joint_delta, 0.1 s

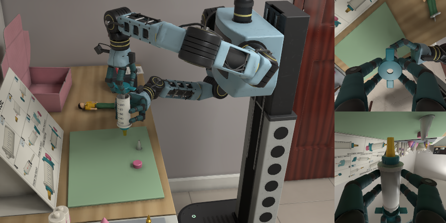R joints -8 -8 -24 112 -124 39 29, 468 98 122, 58 82 0, -82 58 0, 36, tips 19 -25 130, 19 27 131, -19 27 131, -19 -25 131. L joints 121 31 -108 92 118 -88 112, 474 109 231, -2 -1 -100, -57 -82 2, 30, tips 19 22 130, 19 -24 131, -19 -24 131, -19 23 130. Torso joints 680. Base. Camera 564 1358 851, -16 -85 -50, -98 18 2

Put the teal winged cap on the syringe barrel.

R500500500500500500500485t500527489i499455474m500455474r499543476 L485504493513486519506485t499475489i500538479m500539479r500463481 B500500500
